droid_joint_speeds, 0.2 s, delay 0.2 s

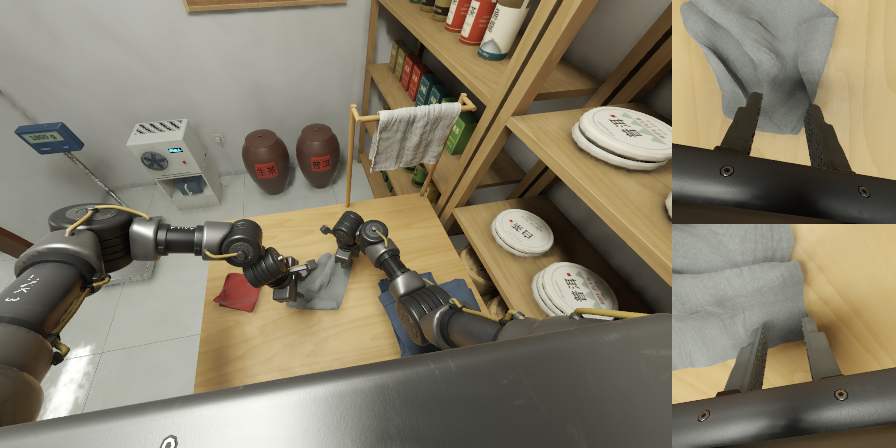R joints 22 -4 -14 66 -36 -88 -12, 515 -105 836, 1 0 -100, 89 -46 1, 33. L joints 67 19 -109 105 -50 -31 65, 409 54 918, 11 -27 -96, -98 14 -15, 40. Torso joints 937. Base. Head -9 54. Camera 122 -11 1622, 58 -9 -81, -15 -99 0

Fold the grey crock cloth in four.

[0.01, 0.01, -0.02, -0.02, 0.01, 0.03, 0.00, 0.70, 0.00, 0.00, 0.00, 0.00, 0.00, 0.00, 0.00, 0.63, 0.000, 0.000, 0.000, 0.00, 0.00, 0.00]
